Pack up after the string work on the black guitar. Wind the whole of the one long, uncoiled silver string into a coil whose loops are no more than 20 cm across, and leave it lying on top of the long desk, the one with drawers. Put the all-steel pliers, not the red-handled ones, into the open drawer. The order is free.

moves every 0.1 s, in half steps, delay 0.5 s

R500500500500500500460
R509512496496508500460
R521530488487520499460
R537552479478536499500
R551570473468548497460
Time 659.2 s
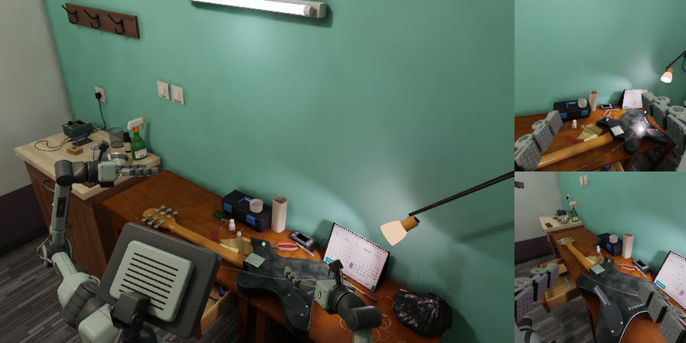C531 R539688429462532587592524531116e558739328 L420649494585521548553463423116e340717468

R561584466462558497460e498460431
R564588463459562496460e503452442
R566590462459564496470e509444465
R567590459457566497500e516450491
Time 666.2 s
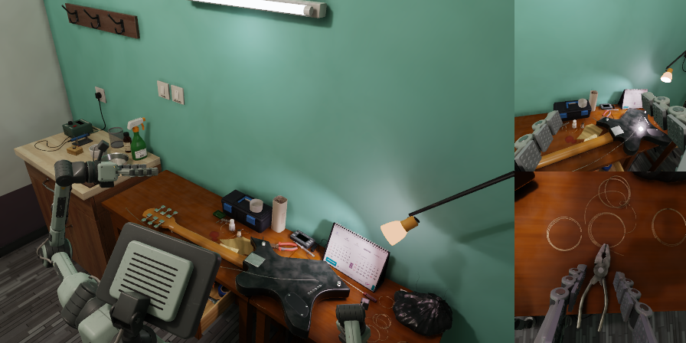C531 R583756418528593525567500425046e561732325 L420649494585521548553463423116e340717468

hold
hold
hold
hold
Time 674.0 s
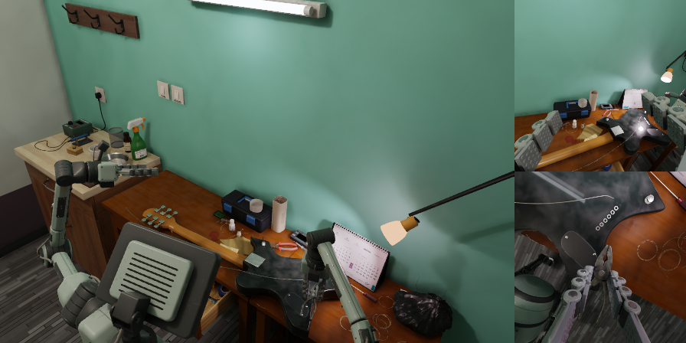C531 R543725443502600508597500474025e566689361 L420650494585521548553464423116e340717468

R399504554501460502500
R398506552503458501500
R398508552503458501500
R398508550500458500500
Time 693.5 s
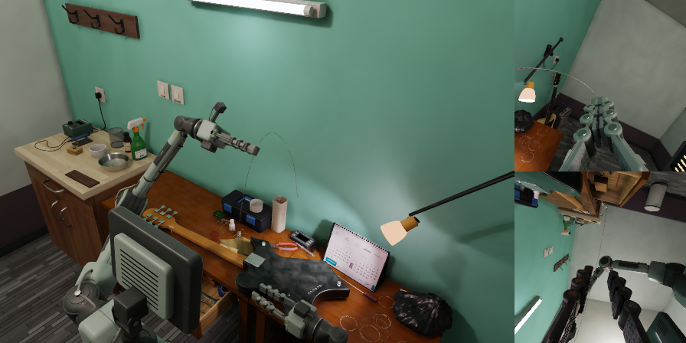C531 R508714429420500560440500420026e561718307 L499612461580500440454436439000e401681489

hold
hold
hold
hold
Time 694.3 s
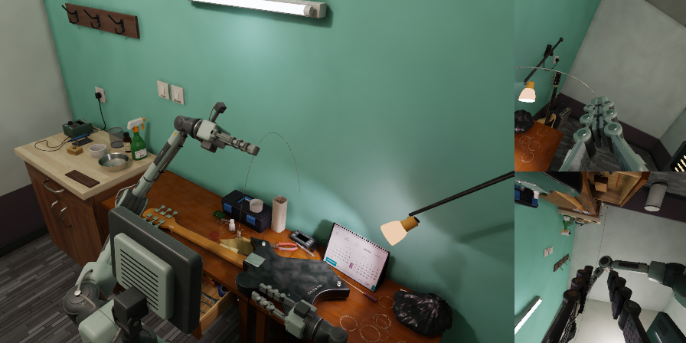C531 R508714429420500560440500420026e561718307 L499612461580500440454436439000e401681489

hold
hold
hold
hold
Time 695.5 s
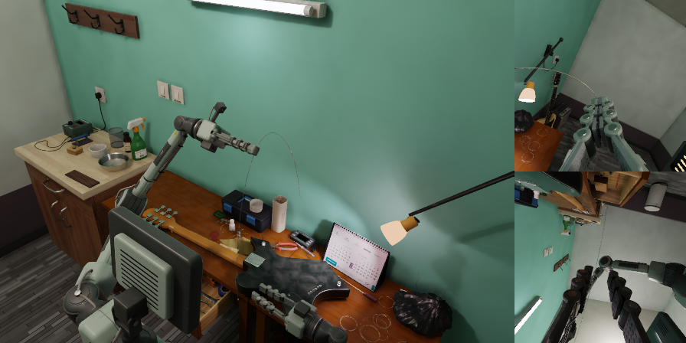C531 R508714429420500560440500420026e561718307 L499612461580500440454436439000e401681489

hold
hold
R484496515
R467492530
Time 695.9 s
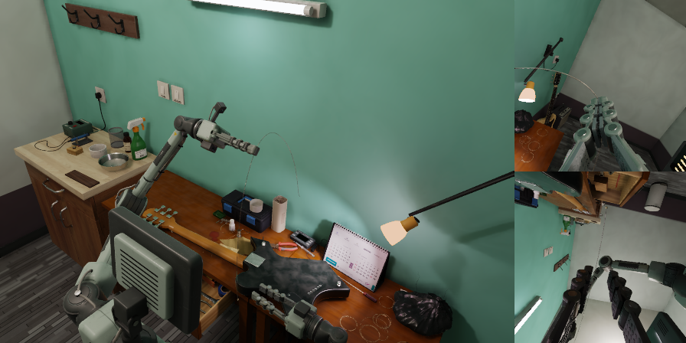C531 R508714429420500560440500420026e561718307 L499612461580500440454436439000e401681489

R454490542
R451490544
R453492540
R460496533
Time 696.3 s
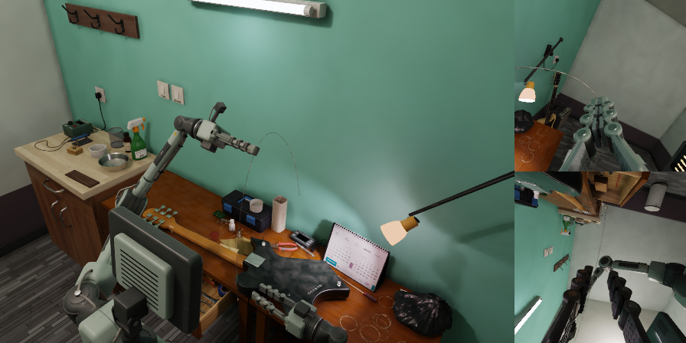C531 R508714429420500560440500420026e561719309 L499611461580500440454436439000e401681489

R468498527
R471500522
R484500512
R495500504
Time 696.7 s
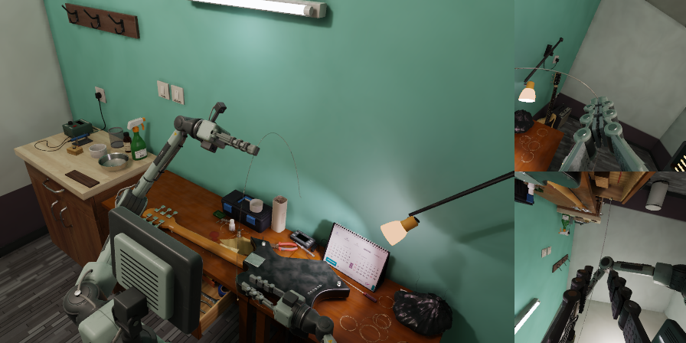C531 R498712438420500560440500420026e563723320 L499612461580500440454436439000e401681489

hold
R500500500500500500474
hold
hold
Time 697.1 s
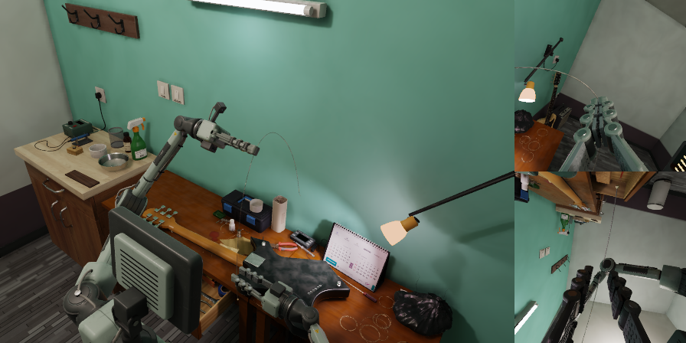C531 R491712444420500560440500420026e564725327 L499612461580500440454436439000e401681489

hold
hold
hold
hold
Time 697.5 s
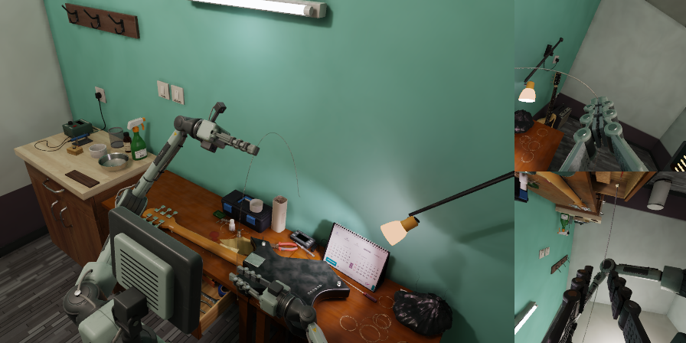C531 R491712444420500560440500420026e564725327 L499612461580500440454436439000e401681489

hold
hold
hold
hold
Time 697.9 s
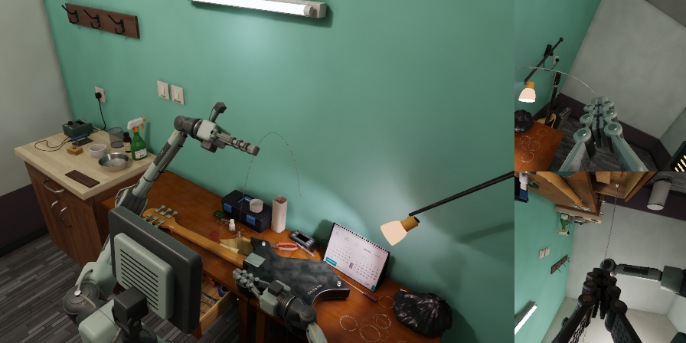C531 R491712444420500560440500420000e564725327 L499612461580500440454436439000e401681489

hold
hold
hold
hold
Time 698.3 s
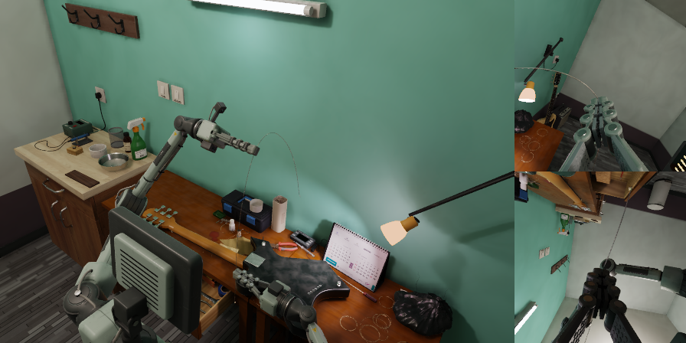C531 R491712444420500560440500420000e564725327 L499612461580500440454436439000e401681489

R511498504508500494500 L499502498
R523498510516500488500 L499504496
R530500517521500484500 L499508496
R535502524527500480500 L499510496
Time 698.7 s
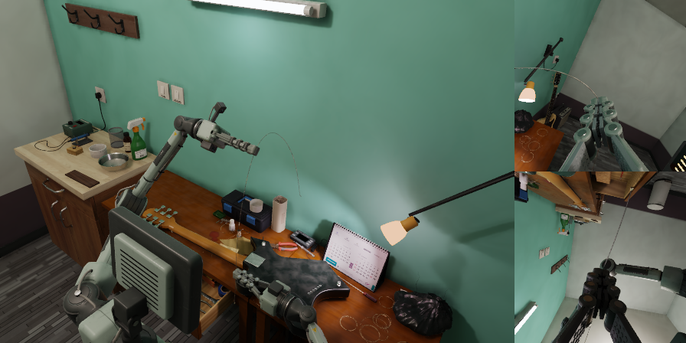C531 R491712444420500560440500420000e564725327 L499612461580500440454436439000e401681489

R547500532537500472500 L498510494
R558498537543500468500 L497512490
R569492538548502464500 L498516487
R574486539551502462500 L499516488
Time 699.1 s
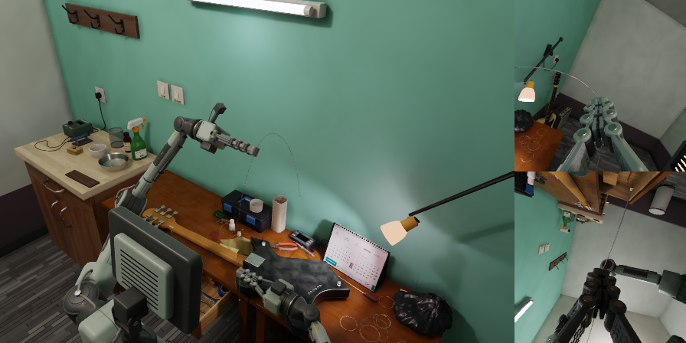C531 R495711446420500560441512420000e564726328 L498612460580500440454436439000e400681489

R574482539553500460500 L499516488
R573480538554500459500 L498516487
R568472534554502459500 L498516487
R564466535553502460500 L498516487
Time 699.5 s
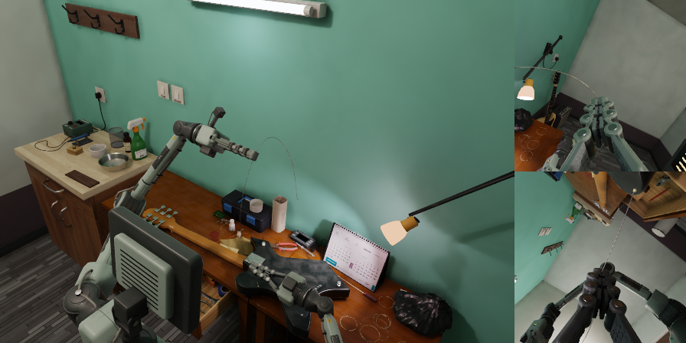C531 R508711454420500560448550431000e563731335 L498615458580500440454436439000e398683489

R558460531553502460500 L499516488
R554458529554502459500 L499516488
R546452525554502459500 L498516487
R538446524553500460500 L496516488
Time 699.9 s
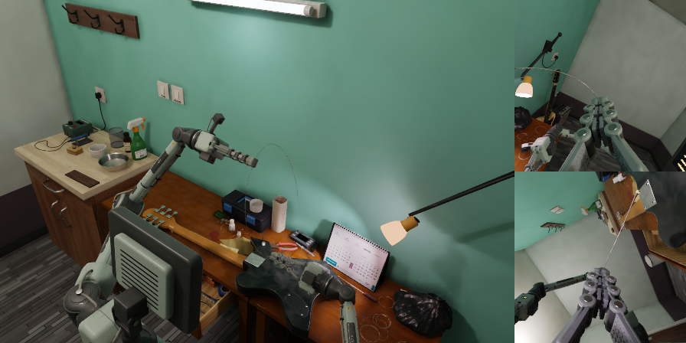C531 R524706462420500560469586459000e562733345 L498619455580500440454436439000e396686490

R532442523553500460500 L496516488
R531438522554502459500 L499516488
R526428518554502459500 L499516488
R522420516553502460500 L499516488
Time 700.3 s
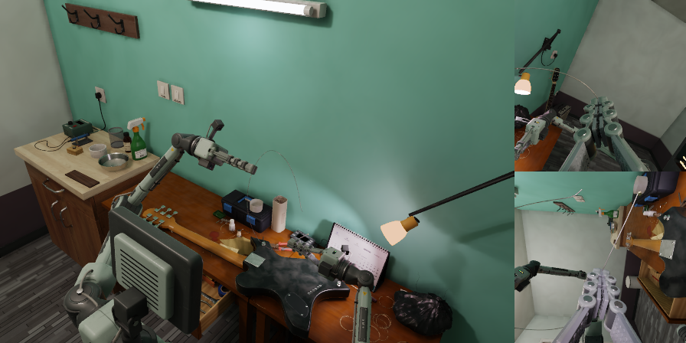C531 R536697468420500560499600498000e561730357 L497622452580500440454436439000e395688490

R515418514553502460500 L498516487
R511418512554502459500 L498516487
R506420508554500459500 L499516488
R502420506553500460500 L499516488
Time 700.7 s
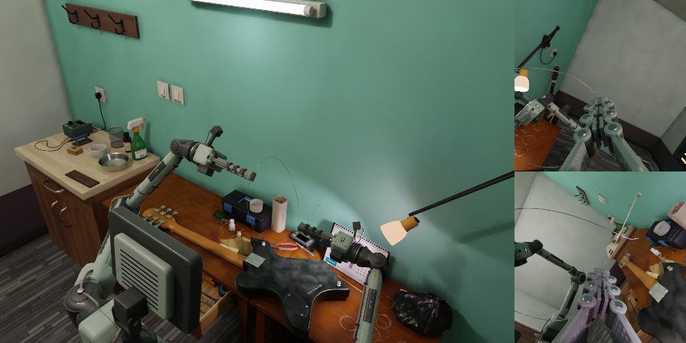C531 R543683473420500560528588538000e560723368 L497626450580500440454436439000e393691490

R498424501553502460500 L498518487
R495426496556502461500 L498516487
R490430493556500461500 L497516490
R483436490553500460500 L499516488
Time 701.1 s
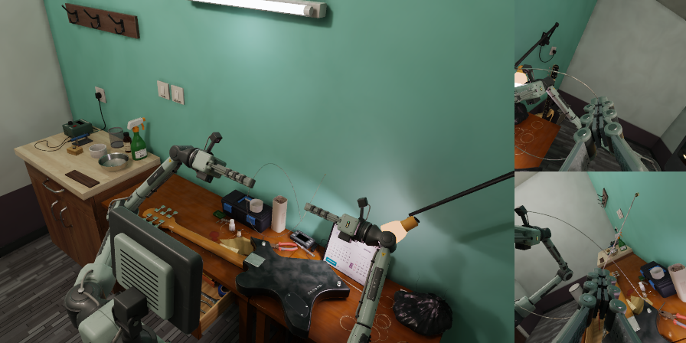C531 R546665475420500560551554568000e559712377 L496629447580500440454436439000e391693490

R476442485553502460500 L498516487
R474448479553502460500 L498516487
R470456477550500463500 L499516488
R469466478545500466500 L497514490
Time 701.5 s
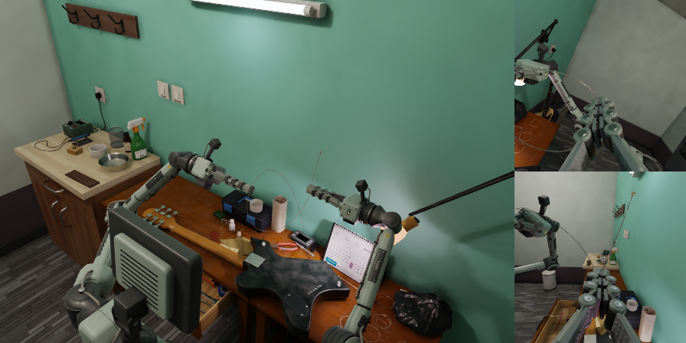C531 R544649475420500560560505580000e557702382 L496633444580500440454436439000e389695490

R470476480540500473500 L498512491
R473484480533500478500 L500510493
R478490487524498482500 L501508494
R478492491516498488500 L500504497
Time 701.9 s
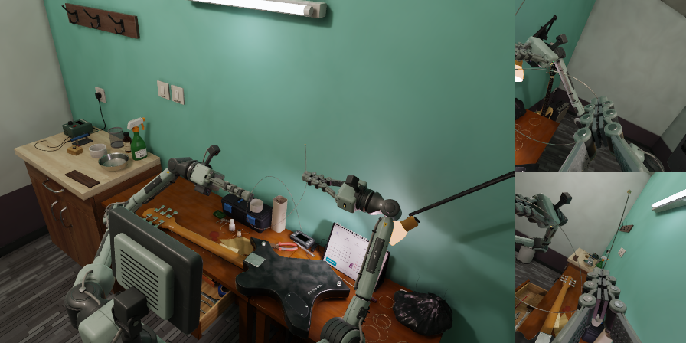C531 R539637471420500560554457572000e557698383 L496637442580500440454436439000e387696490

R485496496508500494500 L499502498
R496500498503500498500
hold
hold
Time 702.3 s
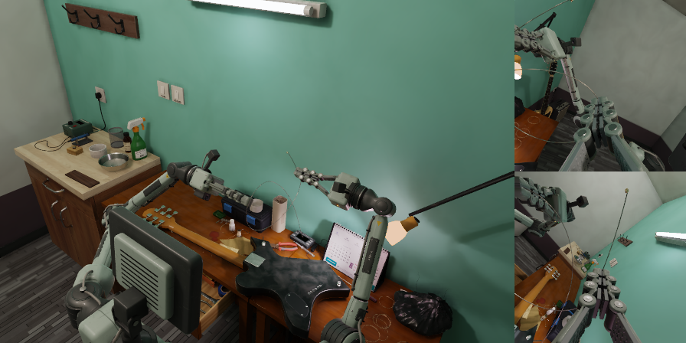C531 R533633467420500560544431558000e557700383 L495639440580500440454436439000e386698490

hold
hold
hold
hold
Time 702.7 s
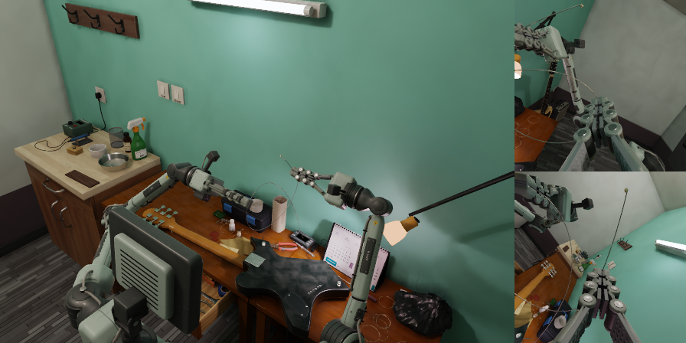C531 R531633466420500560542428555000e557700383 L495639440580500440454436439000e386698490

hold
hold
hold
hold
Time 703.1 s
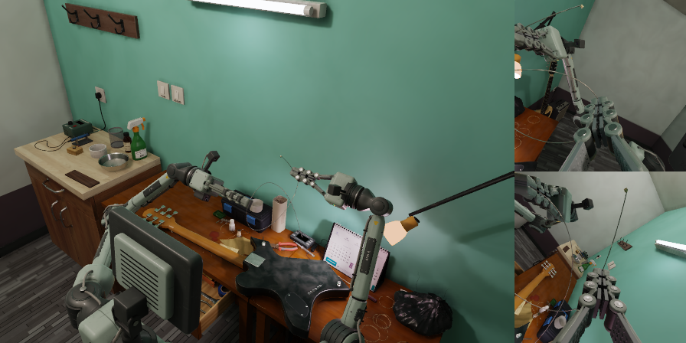C531 R531633466420500560542428555000e557700383 L495639440580500440454436439000e386698490

hold
hold
hold
hold
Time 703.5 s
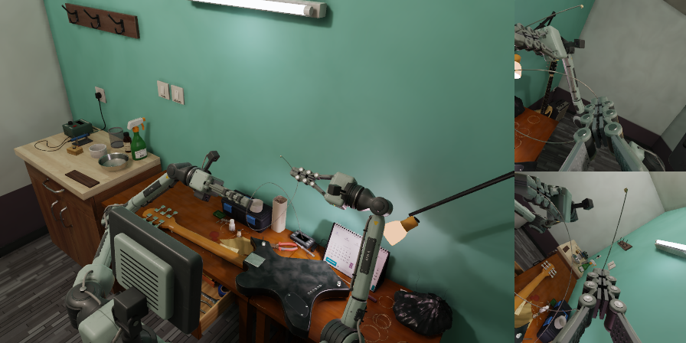C531 R531633466420500560542428555000e557700383 L495639440580500440454436439000e386698490

hold
hold
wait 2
R481500514503500498500
R463500528506500495500
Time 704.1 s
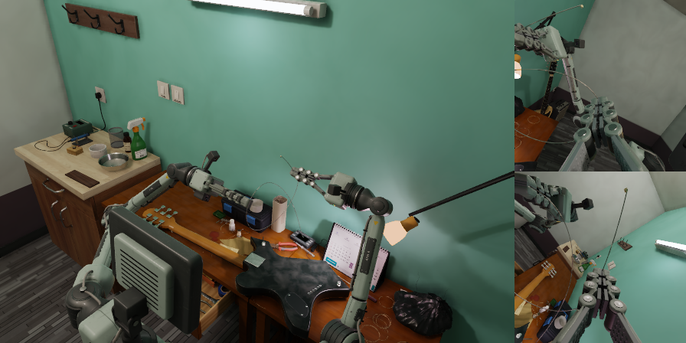C531 R531633466420500560542428555000e557700383 L495639440580500440454436439000e386698490

R452502533506500495500
R456502531506500495500
R459504528511500492500
R464502525516500488500
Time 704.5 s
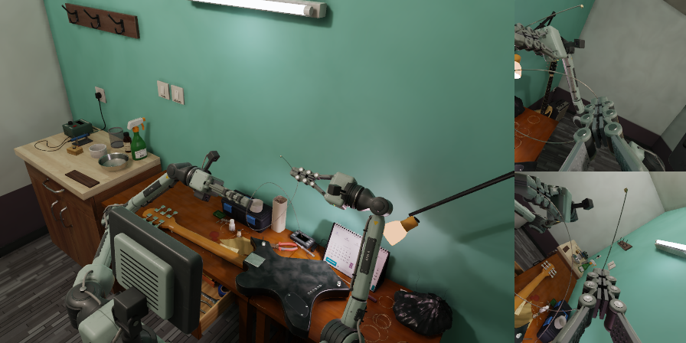C531 R530632467420500560541427554000e556700384 L495639440580500440454436439000e386698490

R476504511526500481500
R490506500535500474500
R496508495538500471500
R495508494540500470500
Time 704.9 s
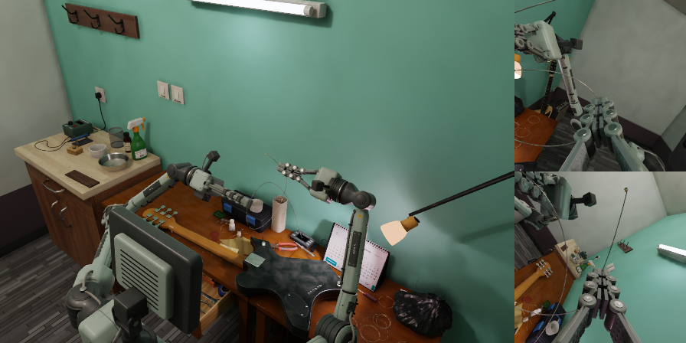C531 R520633474420500560537422550000e553701389 L495639440580500440454436439000e386698490

R494508495542500469500
R494506495542500469500
R495506494542500469500
R495508494540500470500
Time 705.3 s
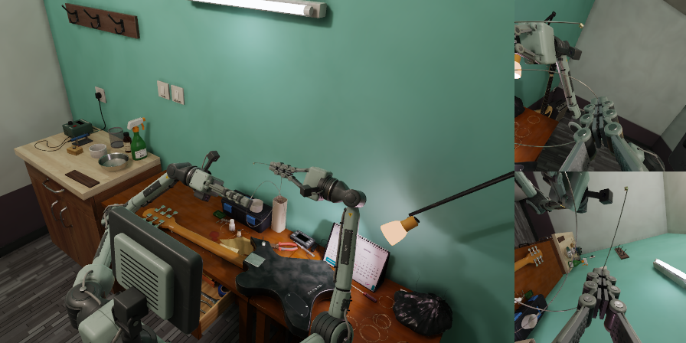C531 R516634475420500560519405526000e552703390 L495639440580500440454436439000e386698490

R495508494538498471500
R495506496532492473500
R498504497517478480500
R500500500502466486500
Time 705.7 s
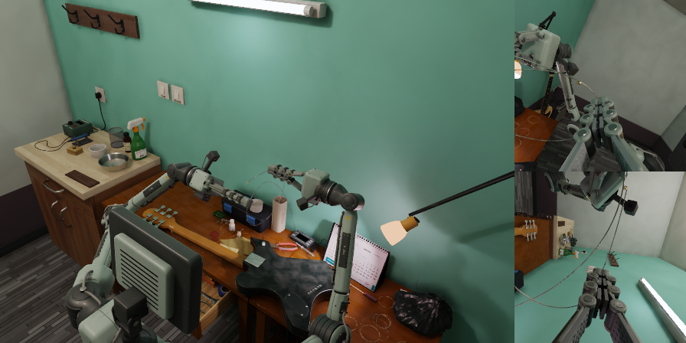C531 R515636474420500560498400498000e551706391 L495639440580500440454436439000e386698490

R501500502492458489500
R500500500487456490500
R500498497486464495500
R500498497486472498500
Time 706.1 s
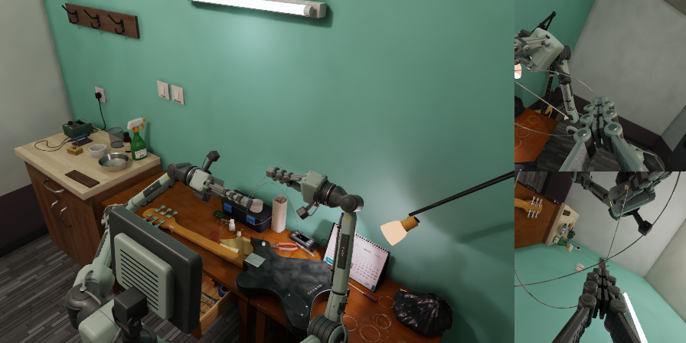C531 R514637473416502554481405474000e549705393 L495639440580500440454436439000e386698490

R503500500487478500500
R500498497480484507500
R499500496469494518500
R502502496460500527500
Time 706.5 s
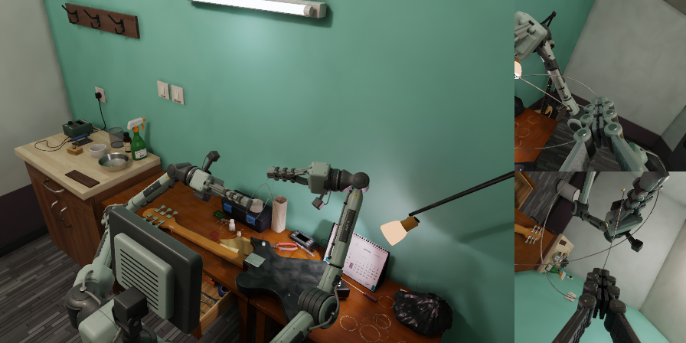C531 R515637473404511525483404476000e541685401 L495639440580500440454436439000e386698490

R505504496458500531500
R504500495458500531500
R502500493460502530500
R504502492467512522500
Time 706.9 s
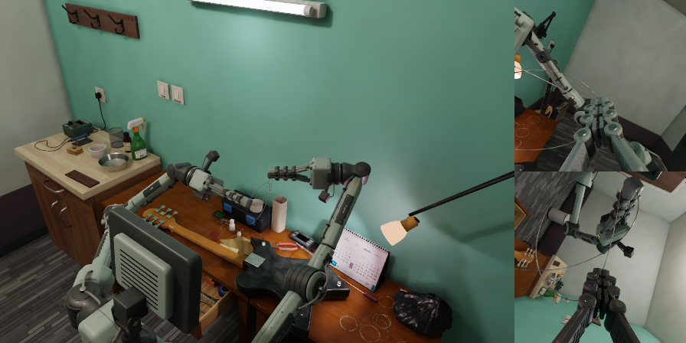C531 R514637472401507511492401490000e535676404 L495639440580500440454436439000e386698490

R506502491476524511500e532576469
R503502488483530500500e532558463
R503502488490534493500e533540460
R504502492494524492500e525522466
